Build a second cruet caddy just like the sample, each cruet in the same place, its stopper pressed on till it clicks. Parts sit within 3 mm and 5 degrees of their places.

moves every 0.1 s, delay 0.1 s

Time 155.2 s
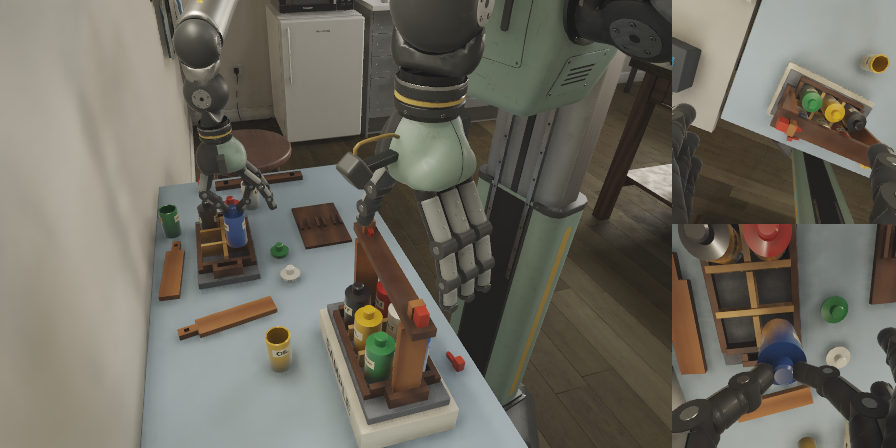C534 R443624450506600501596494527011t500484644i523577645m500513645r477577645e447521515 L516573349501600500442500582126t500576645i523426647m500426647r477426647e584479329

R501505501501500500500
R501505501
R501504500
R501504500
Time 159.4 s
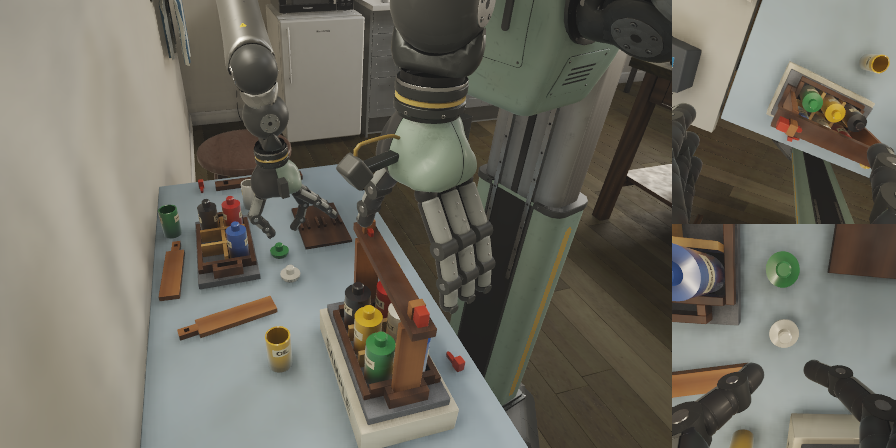C534 R471634440505600503590495543031t500475645i523601631m500523646r477602630e447529498 L516573349501600500442500582126t500576645i523426647m500426647r477426647e584479329

R503516501e501510495
R501507502e500504500
hold
hold
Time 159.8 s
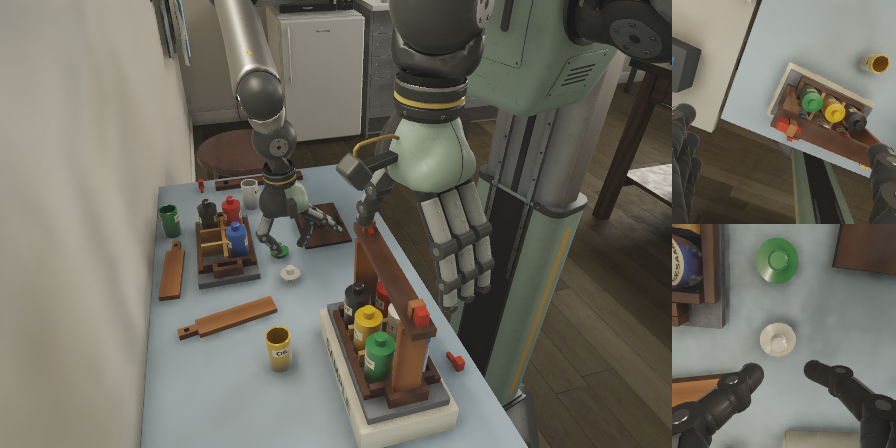C534 R471641440505600503590494544031t500475645i523601631m500523646r477602630e447532497 L516573349501600500442500582126t500576645i523426647m500426647r477426647e584479329

hold
R501513500
R501526499499500500500
R501529500
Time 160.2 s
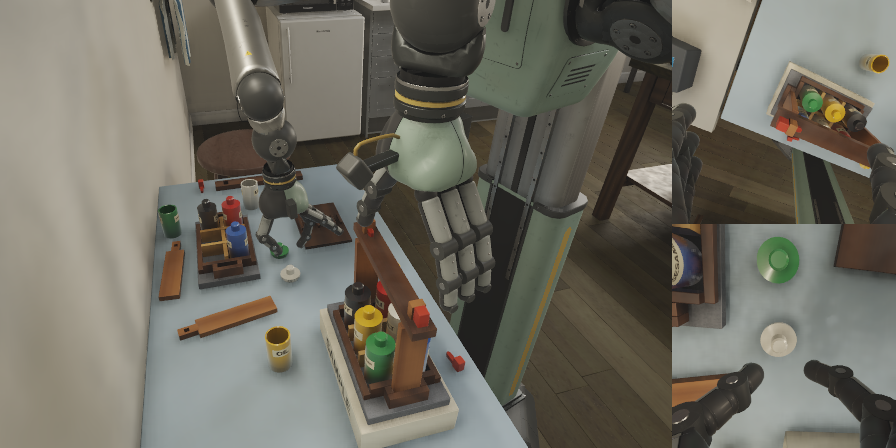C534 R472646439505600503590494544031t500475645i523601631m500523646r477602630e448536496 L516573349500600500442500582126t500576645i523426647m500426647r477426647e584479329

R500523500t500502500i500502498m500499500
R501517501t500506500m500495500
R501511501t500509500m500492500
R500506501t500511500m500490500
